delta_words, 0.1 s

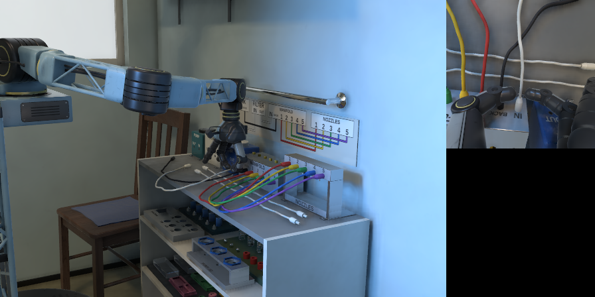R 29 451 1758, 0 100 0, -54 0 84, 15, tips 0 -20 157, 30 124 157, 0 18 160, -30 124 157. Camera 491, 0 21 98, 100 0 0

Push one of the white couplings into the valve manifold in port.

R up 4 tipaway 0 open 3t500498500i500501500m500501500r500500500
